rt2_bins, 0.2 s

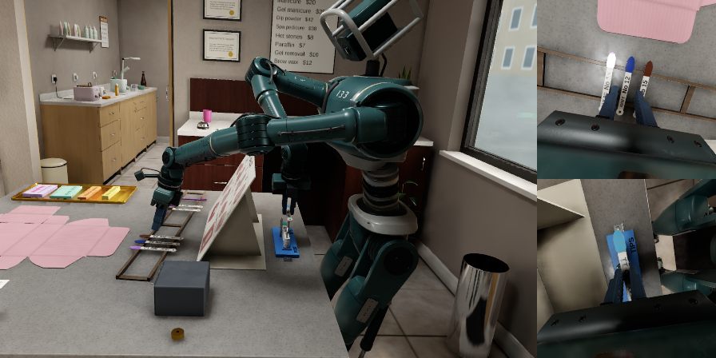R 239 -12 108, 0 -28 -96, -100 -1 1, 12. L 627 53 76, 27 -3 -96, -10 -100 0, 28. Base. Camera 375 1177 547, -6 -96 -28, -100 4 5

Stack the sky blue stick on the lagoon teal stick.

0 129 133 125 128 128 128 255 128 128 128 128 128 128 189 128 128 128
